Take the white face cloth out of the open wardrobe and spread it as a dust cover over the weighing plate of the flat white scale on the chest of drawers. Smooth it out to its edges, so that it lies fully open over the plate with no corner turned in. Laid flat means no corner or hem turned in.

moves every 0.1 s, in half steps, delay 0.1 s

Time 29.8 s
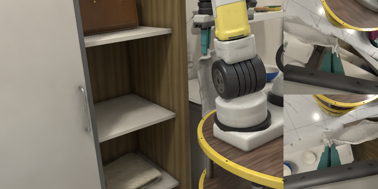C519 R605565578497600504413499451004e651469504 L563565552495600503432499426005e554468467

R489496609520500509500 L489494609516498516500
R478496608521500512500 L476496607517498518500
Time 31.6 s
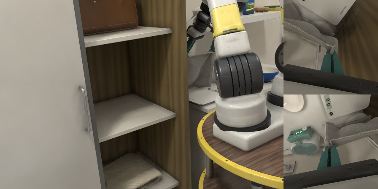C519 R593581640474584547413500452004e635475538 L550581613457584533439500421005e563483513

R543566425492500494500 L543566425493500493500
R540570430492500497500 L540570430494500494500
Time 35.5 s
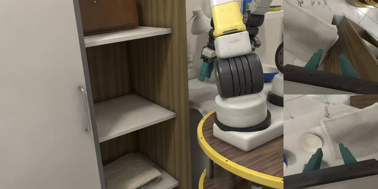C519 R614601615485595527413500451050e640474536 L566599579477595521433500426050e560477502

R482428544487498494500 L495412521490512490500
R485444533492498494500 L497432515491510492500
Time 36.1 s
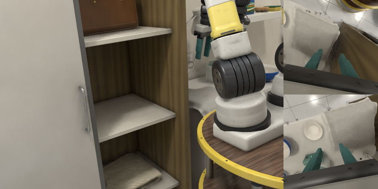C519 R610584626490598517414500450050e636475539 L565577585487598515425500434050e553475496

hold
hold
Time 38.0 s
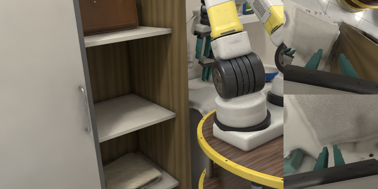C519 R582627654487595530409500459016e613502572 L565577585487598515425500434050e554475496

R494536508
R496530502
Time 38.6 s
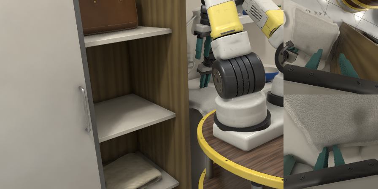C519 R580637657486594531409500459016e612510578 L565577585487598515425500434050e553475496

hold
hold
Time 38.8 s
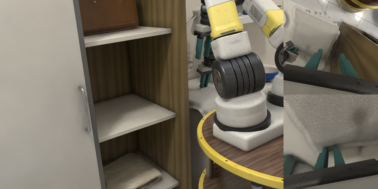C519 R580637657486594531409500459016e612510578 L565577585487598515425500434050e553475496

hold
hold
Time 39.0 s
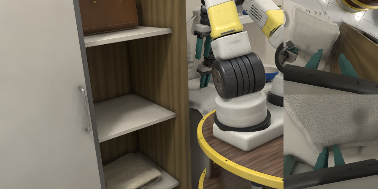C519 R580637657486594531409500459016e612510578 L565577585487598515425500434050e553475496

R499502509
R495500521
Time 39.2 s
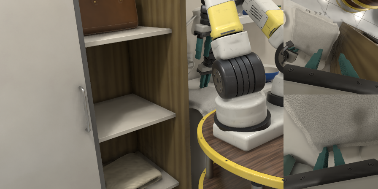C519 R580637657486594531409500459016e612510578 L565577585487598515425500434050e553475496

R494500527500500500497
R493498524501500498509
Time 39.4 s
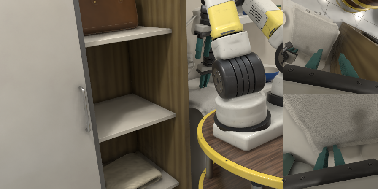C519 R580637660486594531409500459016e611512579 L565577585487598515425500434050e553475496

R498480511
R504456493
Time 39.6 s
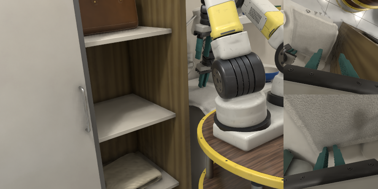C519 R579637663486594531409500459016e611513580 L565577585487598515425500434050e553475496

R515430478500500500490
R522418467497498501500
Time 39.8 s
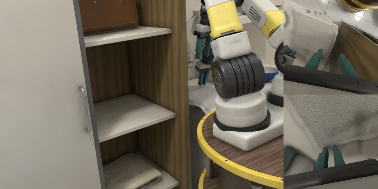C519 R579633663486594532409500459015e611511578 L565578585487598515425500434050e553475496

R535416456494496498500
R544420445492494497500
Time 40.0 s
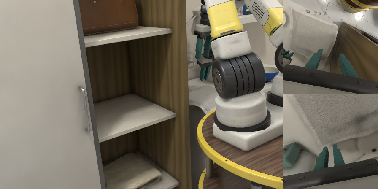C519 R582624659486594531409500459015e615504574 L565577585487598515425500434050e554475496

R549426439492494497513
R550428437492494494500
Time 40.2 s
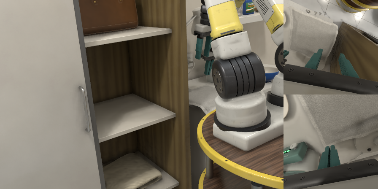C519 R587615654486595528410500457003e619496568 L565577585487598515425500434050e553475496

R553430437492494494500
R553430437491494496500
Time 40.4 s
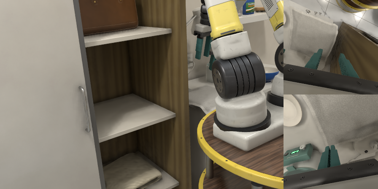C519 R592608647487596526411500455003e624490562 L565577585487598515425500434050e553475496

R554432435491494496500
R554432435492494494500
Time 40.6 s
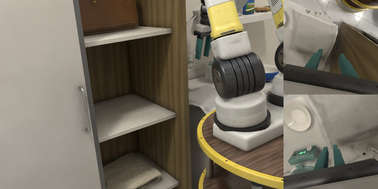C519 R598600640488597523412500453016e628484555 L565577585487598515425500434050e553475496

R551434438492494494500
R546440442493494496500
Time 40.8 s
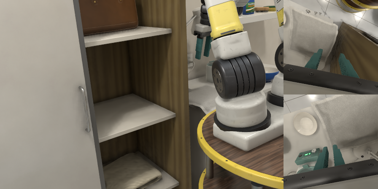C519 R604593633489597520413500450016e633479547 L565577585487598515425500434050e553475496

R536454454493496496500
R526468469
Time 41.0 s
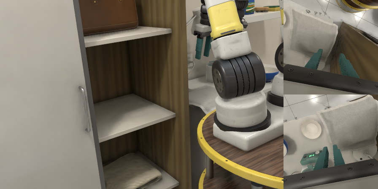C519 R609586627490598517414500449016e636476540 L565577585487598515425500434050e553475496

R513484485
hold
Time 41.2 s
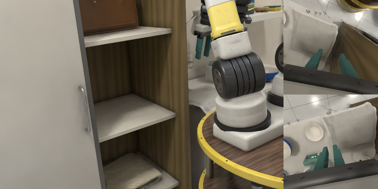C519 R612582624491598516415500448016e638474537 L565577585487598515425500434050e553475496

hold
hold
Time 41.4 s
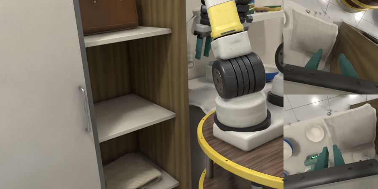C519 R613582623491598515415500448016e638474536 L565577585487598515425500434050e553475496

hold
hold
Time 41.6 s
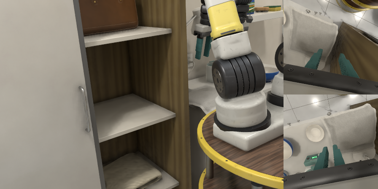C519 R613582623491598515415500448016e638474536 L565577585487598515425500434050e553475496

hold
hold
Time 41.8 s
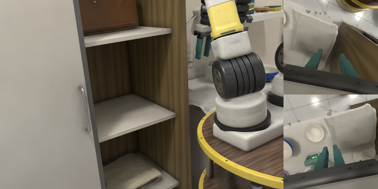C519 R613582623491598515415500448016e638474536 L565577585487598515425500434050e553475496

hold
hold
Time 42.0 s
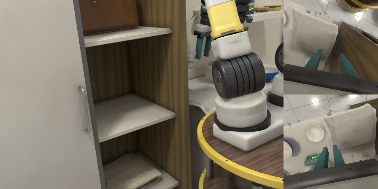C519 R613582623491598515415500448016e638474536 L565577585487598515425500434050e553475496

hold
hold
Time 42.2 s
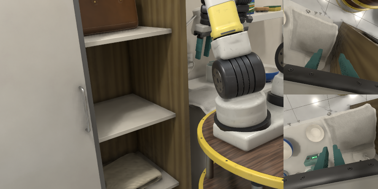C519 R613582623491598515415500448016e638474536 L565577585487598515425500434050e553475496

done
